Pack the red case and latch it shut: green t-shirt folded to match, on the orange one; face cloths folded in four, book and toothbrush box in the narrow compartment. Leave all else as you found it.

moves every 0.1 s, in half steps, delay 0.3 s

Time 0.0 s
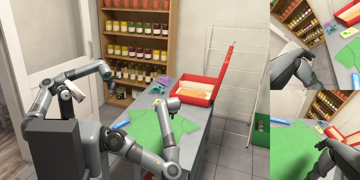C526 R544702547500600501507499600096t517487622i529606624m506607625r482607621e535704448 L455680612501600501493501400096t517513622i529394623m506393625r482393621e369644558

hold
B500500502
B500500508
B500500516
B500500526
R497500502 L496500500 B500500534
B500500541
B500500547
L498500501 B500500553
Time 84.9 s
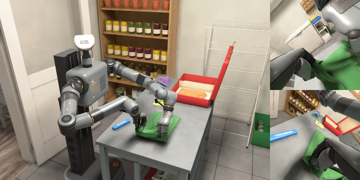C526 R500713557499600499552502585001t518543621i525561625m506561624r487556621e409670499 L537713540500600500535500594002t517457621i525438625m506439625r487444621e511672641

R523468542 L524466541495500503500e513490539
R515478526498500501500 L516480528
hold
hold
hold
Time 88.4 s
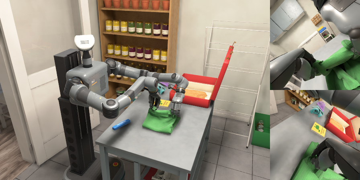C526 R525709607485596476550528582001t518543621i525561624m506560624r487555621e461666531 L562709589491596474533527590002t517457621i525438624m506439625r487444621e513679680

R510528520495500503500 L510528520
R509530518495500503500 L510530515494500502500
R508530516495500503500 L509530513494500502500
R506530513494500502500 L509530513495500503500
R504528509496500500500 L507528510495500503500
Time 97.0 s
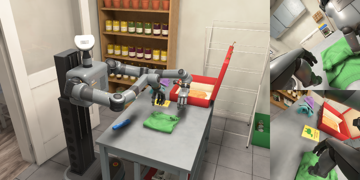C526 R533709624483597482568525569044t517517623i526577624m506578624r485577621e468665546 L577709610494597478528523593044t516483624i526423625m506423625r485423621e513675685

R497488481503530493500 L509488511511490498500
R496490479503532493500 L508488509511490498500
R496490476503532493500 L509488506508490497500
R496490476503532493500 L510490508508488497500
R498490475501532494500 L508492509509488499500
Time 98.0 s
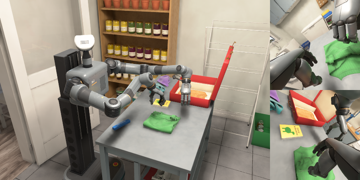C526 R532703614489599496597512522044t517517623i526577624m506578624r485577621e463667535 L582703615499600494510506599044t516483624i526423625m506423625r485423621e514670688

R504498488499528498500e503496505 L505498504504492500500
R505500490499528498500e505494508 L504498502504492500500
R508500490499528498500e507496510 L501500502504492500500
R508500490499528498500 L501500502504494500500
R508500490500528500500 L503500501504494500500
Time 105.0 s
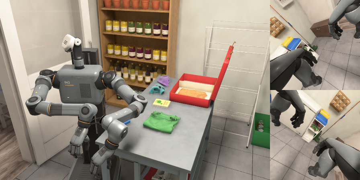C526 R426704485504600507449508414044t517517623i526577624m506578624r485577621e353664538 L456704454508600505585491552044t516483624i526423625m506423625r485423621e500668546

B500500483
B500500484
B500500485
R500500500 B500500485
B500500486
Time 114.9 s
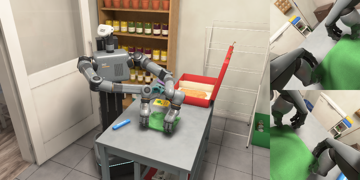C526 R515725586503598517482517403033t517522623i526572624m506572624r485572621e427667617 L552725568511598514562483577034t517478624i526428625m506428625r485428621e555674666

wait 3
R498502494t500498500i500501500m500501500r500501500 L500502496t500501500i500499500m500499500r500499500
R496502491t500497500i500503500m500503500r500502500 L497504492t500503500i500498500m500497500r500497500
R496506491 L496508493
R497508492 L497510495
R498510497 L499512498
R500512500 L500512500
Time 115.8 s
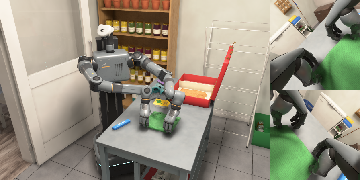C526 R515725585503598517482517403037t517520623i526574624m506574624r485574621e427667617 L552726567511598514561483577037t517480624i526427625m506426625r485426621e554674665

R500516500 L500518500
R500516500 L500520500
R500512500
L500504500
R498500501
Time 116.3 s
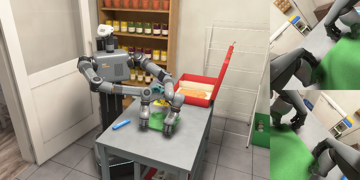C526 R515729584503598517482517403039t517519623i526575624m506575625r485574621e428668617 L552730567511598514562483577039t517481624i526426625m506425625r485425621e553675664

hold
hold
hold
R500502500 L500502500
R501506502 L501506502
R499510503 L501510502
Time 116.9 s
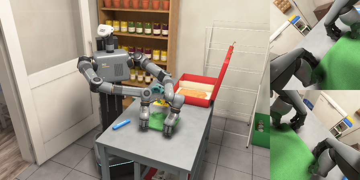C526 R515730584503598517482517403039t517519623i526575624m506575625r485574621e428669618 L552731566511598514562482577039t517481624i526426625m506425625r485425621e552676664

R499510503 L501510502
R500508500 L501510502
R501508502
R501508502t500500501i500500501 Lt500499500i500499500
hold
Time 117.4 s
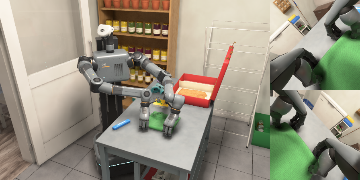C526 R515731584503598517482517403039t517519623i526574624m506575625r485574621e428670618 L552732567511598514562483577039t517481624i526426625m506425625r485425621e552676664

L501508502
hold
hold
Ri500501500 Lt501500500
Rt499500499 Li500498501
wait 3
Ri500501500
hold
Rt500502500i500499500m500498500r500499500 L501510502t500498500i500500501m500502500r500502500
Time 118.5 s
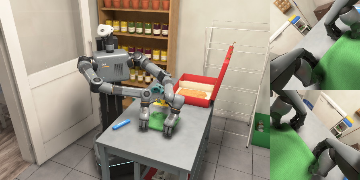C526 R515731584503599516482517403039t517519623i526574624m506575625r485574621e428670618 L552732567511599513561483577039t517481624i526426625m506425625r485425621e552677665

Rt501504500i500498500m500499500r500495500 Lt500496500i500502500m500501500r501507500
R500508504503500501500t501511498i500494499m500497499 L504510502t500491499i500506499m500503500
R502508506504500500500t502520496i499489498m500495499r500496500 L505510504503500498500t501483497i499510498m500505499r500505500
Rt502523494i499487497m500493498r500497500 L506508506t501482496i499511498m500506499r500503500
R502506503t502525492i499486497m500491498r500497500 L503506505503500498500t502478493i499513497m500508498r500503500
R501506502503500501500t502518494i499489498m500492499r500496500 L501506502t502484495r500504500
R499506503t501511496r500495500 L501506502502502499500t501490497m500505499r500504500
R499506503502500499500t501507498m500495500r500495500 Lt501495499i500504499m500503500r500504500
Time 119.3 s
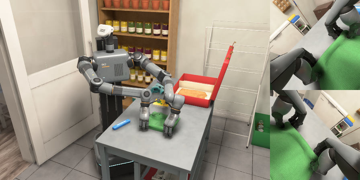C526 R515732585503598518482518403016t518535621i525565623m506569623r485569621e428670618 L552732568511598514561482577019t517469622i525435624m506431624r486432621e552677665

R500506504502500499500t500504499i499494499m500496500r500495500 L504508502502500499500t500496499r500503500
R502508506503500501500t500502500 L505508504t501495499i500505499m500503500r500503500
R502508506503500501500t500502500i500495499r500497500 L505508504502500499500t501492498i499507499m500504499
R502508506504500500500t500503500i500494499m500497499r500497499 L505508504503500498500t501489497i499508498m500505499
R502508506t500506498i499493498m500496499 L505508504t502484494i499512496m500507498r500502500
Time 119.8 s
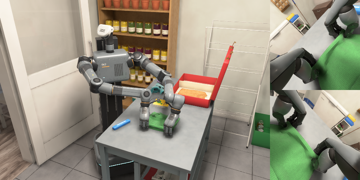C526 R515732586504598519482520404005t518541620i525562623m506563624r486562621e427670618 L553733568513598515561480576008t518462620i525439623m506435623r486438621e552677665

R502508506503500501500t500509497i499491497 L505508504t502482492i499514495m500508497
Rt502517493i499487495m500493498 L506508506502500499500t502481491i499515495m500508497r500502500
R502508506503500501500t502518492i499486495r500499500 L506508506t503481491
R502508506t502519492i499485495m500492497 L506508506503500498500t503480491m500508497r500502500
R500508507503500501500r500498500 Li499516494m500509497
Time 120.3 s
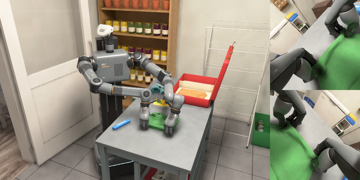C526 R515732587505598521482522404005t518540620i525561624m506562624r486559621e427671618 L553733569514598517561478576005t518460621i525440623m506437624r486441621e553676665

R500510507t502520491i499484494m500491497 L507508503
R502510506503500501500i499483494r500497500 L508508505502500499500t503479491
Lm500509497r500501500
R500508504t502521491 Li499516494
Rm500491496 Lt503478490i499517494
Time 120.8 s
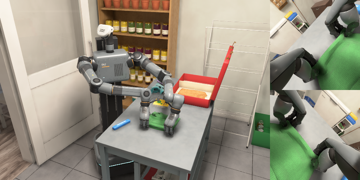C526 R515732588505597522482523404003t518541621i525561624m506562624r486558621e427671618 L554733570515597518561477576004t517460621i525440624m506438624r487443621e553676665

R501508502503500501500i499483493 Lm500510496r500501500
Rt502522490i499482493m500490496r500498499
Li499518493
Lr500501500
Rr500498500
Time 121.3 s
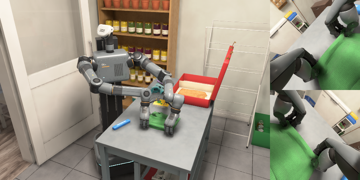C526 R515732588505597523482524405003t518541621i525561624m506561624r487557621e427671618 L554732570515597518561476576004t517460621i525440624m506438624r487445621e553676665

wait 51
R499510503
hold
hold
hold
hold
hold
R501498502 L507498503
R502488503499498503500 L507488503501500502500
R502480503 L507480503499500503500
R500474504497500502500 L506474506
R500470504 L504472507497498502500t503477489
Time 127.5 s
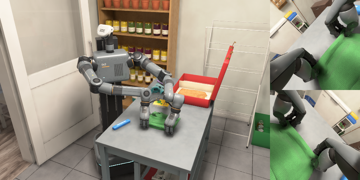C526 R515731588505597523482524405003t518541621i525561625m506561624r487556622e427671618 L554732570515597518561476576004t517460621i525440624m506439624r487446621e553676665

R502470503497500502500 L503470505
R502472503497500502500 L503470505498500504500
R503472505496500500500 L503470505498500504500
R502470506496500500500 L504470507497500502500
R502468506496500500500 L504468507497500502500
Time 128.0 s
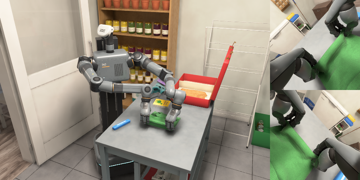C526 R516724589503598521482521404003t518541621i525561625m506561624r487556622e428668617 L555725571513598517561479577003t518460621i525440624m506439624r487446621e556674668

R503466508496500500500 L504468507498500504500
R504466509497500502500 L505468508498500504500
R505466508496500500500e506478498 L507464510495500503500
R507464510494500502500e504474500 L507464510495500503500
R506462513494500502500e506464498 L506462513495500503500
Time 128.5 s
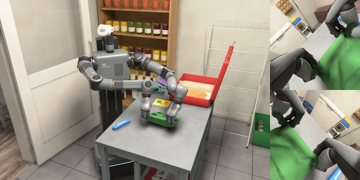C526 R517715591503599516482517403003t518541621i525561625m506561624r487556622e428665617 L556717573510599514561483577003t518460621i525440624m506439624r487446621e559672671

R508460516494498502500e509456499 L507462515496500505500
R507460515494500502500e510454501 L509462513496500505500
R507462515494500502500e510454501 L509460513496500505500
R507462515494500502500e507460503 L507460515495500503500
R507462515494500502500e509460506 L507462515493500504500m500509497
